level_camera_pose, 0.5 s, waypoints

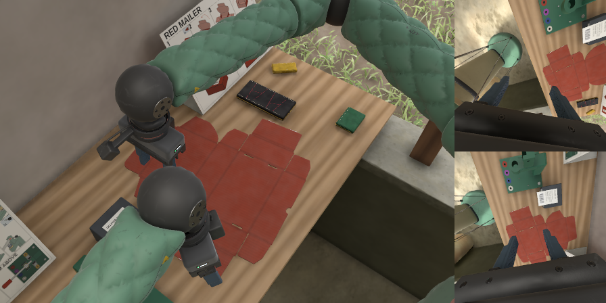R -137 715 484, -4 100 3, -83 -5 56, 50. L -38 710 300, 17 98 6, -34 0 94, 80. Base. Camera 1149, 0 81 59, 100 0 0
R466679371496600503417495556050 L490678325517598506466500594080 B500500500

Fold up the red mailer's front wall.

L491677325517598506466500594080 B514517462
